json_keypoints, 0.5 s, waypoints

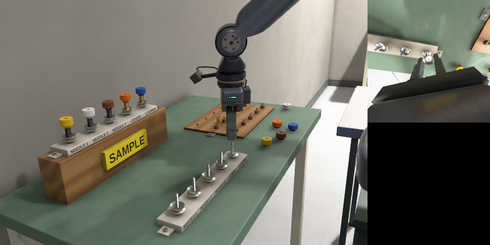R 453 183 79, 1 0 -100, 46 -89 1, 27. Base. Camera 123 930 410, 50 -80 -35, -86 -51 -5
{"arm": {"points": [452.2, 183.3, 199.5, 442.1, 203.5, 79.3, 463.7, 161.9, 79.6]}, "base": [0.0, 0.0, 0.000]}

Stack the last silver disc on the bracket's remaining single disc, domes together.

{"arm": {"points": [447.5, 188.9, 195.2, 439.7, 206.2, 75.2, 456.2, 172.1, 75.2]}, "base": [-0.1, 0.0, 0.000]}
